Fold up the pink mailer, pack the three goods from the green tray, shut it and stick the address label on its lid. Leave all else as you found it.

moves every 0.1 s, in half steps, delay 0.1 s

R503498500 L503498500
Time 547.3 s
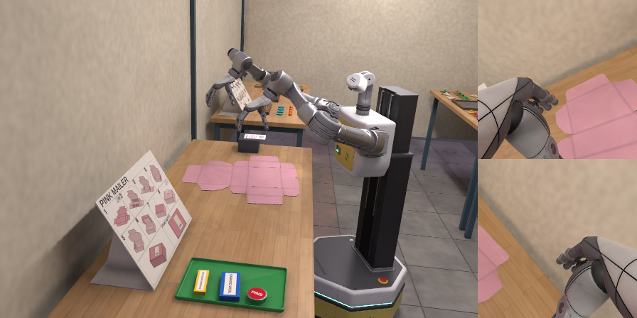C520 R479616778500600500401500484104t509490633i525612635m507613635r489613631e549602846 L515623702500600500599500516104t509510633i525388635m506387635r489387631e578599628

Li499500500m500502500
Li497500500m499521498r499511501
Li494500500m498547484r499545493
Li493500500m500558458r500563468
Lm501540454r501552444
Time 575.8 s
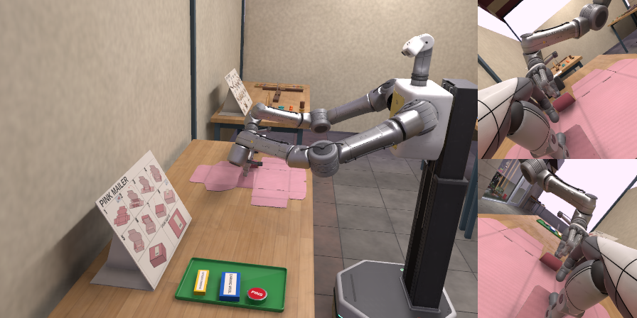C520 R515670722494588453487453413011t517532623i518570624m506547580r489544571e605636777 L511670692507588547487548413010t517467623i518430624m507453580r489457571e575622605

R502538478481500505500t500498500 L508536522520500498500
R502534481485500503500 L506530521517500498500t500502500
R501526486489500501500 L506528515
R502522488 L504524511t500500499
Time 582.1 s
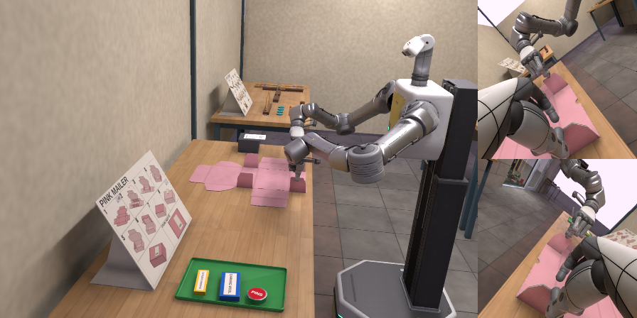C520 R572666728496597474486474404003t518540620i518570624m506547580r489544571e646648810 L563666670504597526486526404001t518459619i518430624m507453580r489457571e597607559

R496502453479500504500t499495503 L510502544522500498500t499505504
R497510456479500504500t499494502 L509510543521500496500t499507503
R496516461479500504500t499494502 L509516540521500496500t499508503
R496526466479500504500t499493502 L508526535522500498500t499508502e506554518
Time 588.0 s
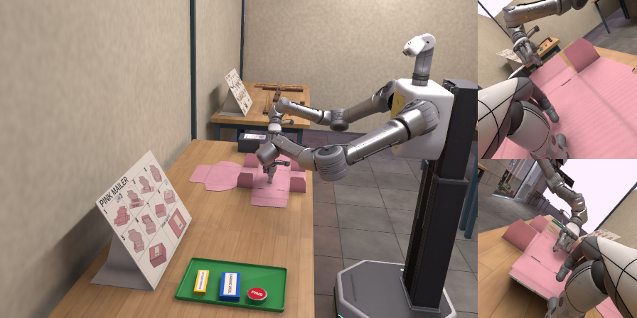C520 R548670763494592461486460409014t516528622i518570624m506547580r489544571e637642810 L538682700503597523486523404010t517467622i518430624m507453580r489457571e579621594

R495482455486498502500t501506500i500498500 L504520498
R496490453489500501500t500498503i501494500 Lt499506504
R497498459t499497504
R501516480507500498500t499498504i500494500 Lt498508505
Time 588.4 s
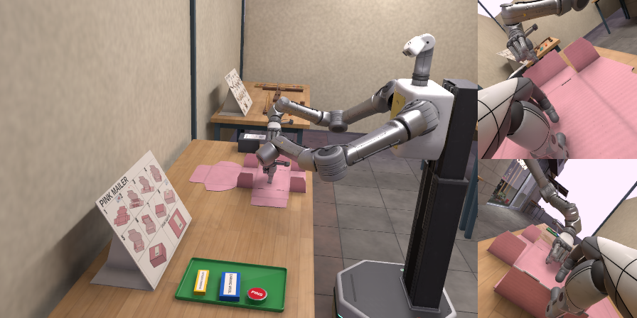C520 R547665755493589454487453412001t518540619i519567624m506547580r489544571e635643808 L538682699503597523486523404008t517466622i518430624m507453580r489457571e579621594

R504532501518500497500t499499503i500494499
R505534507520500498500t499498504i500494500 Lt498509504
R503530503514500498500t498493505i500497500 Lt498510504
R500510500510500498500t500505498i501492496m500500499r500500499
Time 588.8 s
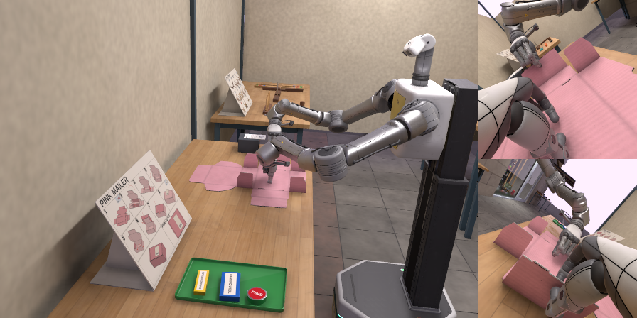C520 R547671755495593464487463408000t518541622i519561624m506547580r489544571e635643808 L538682699503597523486523404009t517466623i518430624m507453580r489457571e579621594

R501500498508500499500t501515493i503485490m500500497r500500497
R498490486517500498500t503522489i505480486m500500497 Lt498510504
R497482472528500497500t502521490i503483489m500500497r500500497 Lt498510503
R496470463532500495500t502523490i502482489m500500497r500500497 Lt498510503
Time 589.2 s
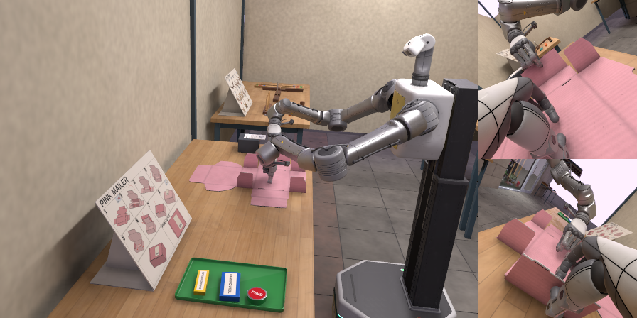C520 R547671754496596474486474405000t518542621i521556621m507547577r489544568e634642808 L538682700503597523486523404009t517467623i518430624m507453580r489457571e579620594

R495462462532500495500t503523490m500500497r500500497 Lt498510503
R495460465527500496500t503523489m500500497r500501497
R497460469520498498500t503524488m500500497r500501497
R497460469514498498500t503524488i504482487m500500497r500501497
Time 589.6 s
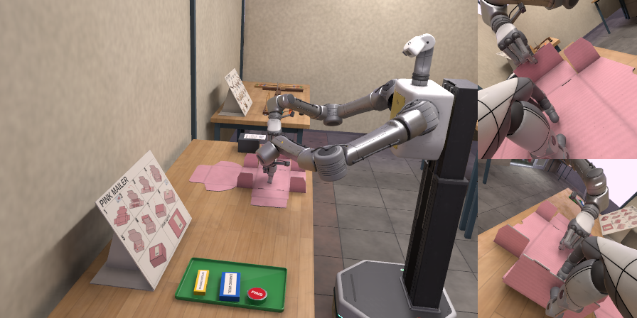C520 R546662748499600497485497401000t518541622i520556622m507547572r489545564e625633807 L538682700503597523486523404010t517468622i518430624m507453580r489457571e578620594

R495460465511500499500t503523488m500500497r500501497 Lt498510504
R494464457510500498500t503523488m500500497
R493470448513498497500t503523489i504482488m500501498r500501498
R491478441517498498500t503523489m500501498
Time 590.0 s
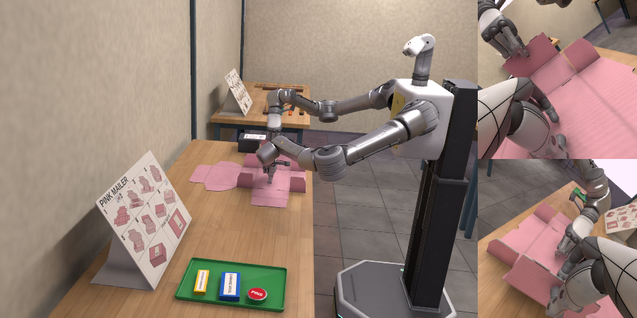C520 R546656742501600505485505401000t518542622i520556622m507547569r489546561e620629805 L538682700503597523486523404010t517468622i518430624m507453580r489457571e579620594

R488484432520500498500t503523489
R489494427521500496500t503523489 Lt498511504
R488502429521498496500t502518492i503486491
R491504444515498497500t501506498i501495497
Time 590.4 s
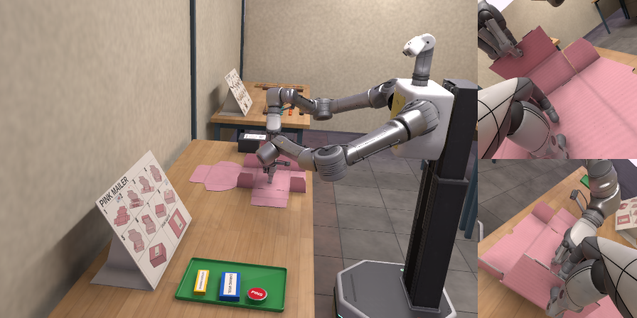C520 R543653727503597522486522404000t518541622i520557623m507548568r489546560e607624793 L538682700503597523486524404010t517468622i518430624m507453580r489457571e578621594

R495500465t500499500i500499500
R498490490494500501500i500500499
R500474510483500502500i500500499
R504454527475500503500t500500499i500501499
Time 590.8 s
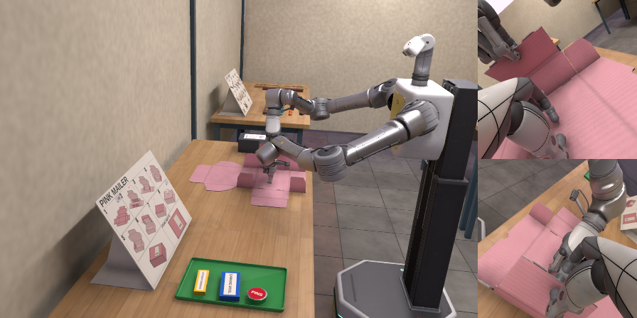C520 R543651724503598520486521403000t518539622i519558623m507548568r489546560e606623791 L538682700503597523486524404010t517467622i518430624m507453580r489457571e579621594

R507442536471500505500t500498500i500503500
R506438543473500504500t499493500i499508501m500499503r500499503
R507442542480500502500t499492500i499510501m500498507r500499506 Lt498512504
R504464524489500501500t499495500m500498508r500499506
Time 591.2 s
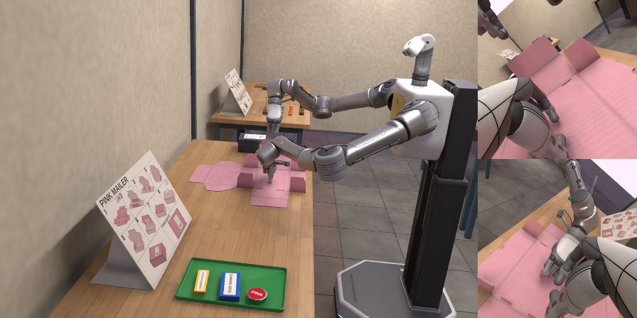C520 R544640731500600503485503401004t517535622i519564623m507548569r489546562e610622798 L538682700503597523486524404010t517468622i518430624m507453580r489457571e579621594

R501488508496500499500m500500507r500499506
Ri499502500m500501505r500499505
R498500499m500501504r500499504
Lt498512504
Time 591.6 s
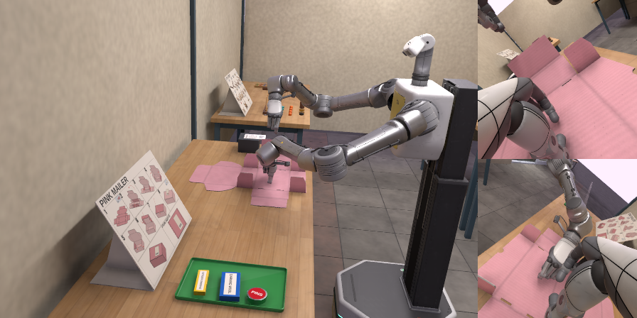C520 R544637733500600500485500401010t517532622i518570623m507547579r489544570e612621801 L538682700503597523486524404010t517468622i518430624m507453580r489457571e578621594

hold
hold
R500502500
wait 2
Lt498512504
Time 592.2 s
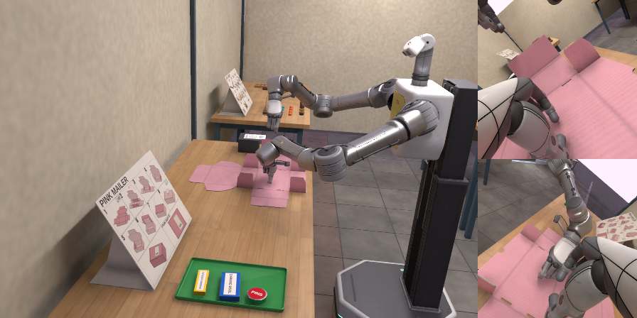C520 R544637733500600500485500401011t517532622i518570623m507547580r489544571e612621801 L538682700503597523486524404010t517468622i518430624m507453580r489457571e579621594

hold
Rt500499501i500501502m500500501 Lt498513504
Rt498492507i499510509m499501512r500498506
Rt495478513i502525513m498510534r499502529
R498500499t493466510i506535508m498540549r499523552
Rt495469504i507528502m498564540r500562551
Rt497481499m502552519r501560529
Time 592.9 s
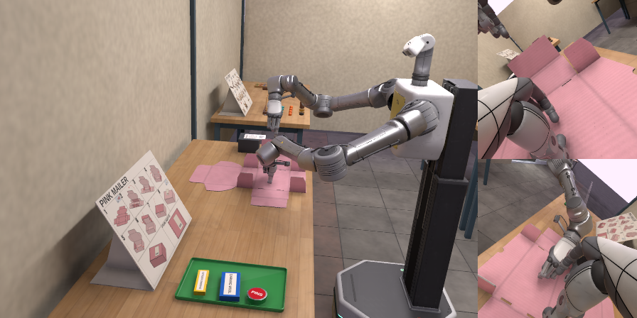C520 R544637733500600500485500401067t511504635i521603636m504571626r488554616e612621800 L538682700503597523486523404010t517468622i518430624m507453580r489457571e579621594

Rt499491498i502505499r501543506
Rm502508499r500519498
hold
Rt500499500 L505500497499500502500
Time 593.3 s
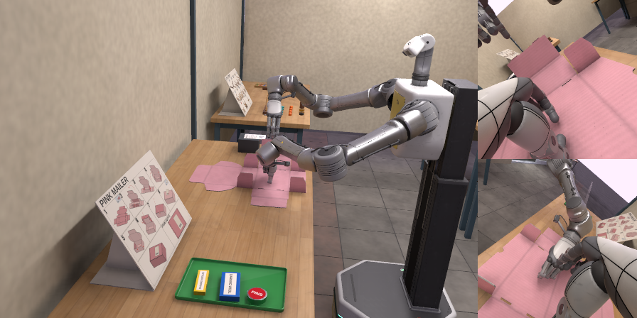C520 R544637733500600500485500401104t509491633i524612635m507612635r489612631e612621800 L538682700503597523486523404010t517468622i518430624m507453580r489457571e578621594

L505464497496500505500
L509426492495500509500
L521400484493498512500t501496499e492426465
L540406466490498512500t502490497e502428453
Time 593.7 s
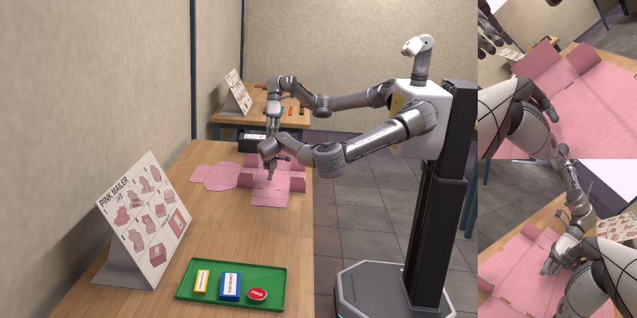C520 R543638733500600500485500401104t509490633i524612635m507613635r489614631e612621801 L539673698498598519486519403022t514480626i518430624m507453580r489457571e577610589

L558430447489500514500t502490497e520442434
R507508485 L571456431490500512500t501494498e532458428
R517526457 L577474423488498511500e542464423
R524542432500500497500 L578484419488498511500
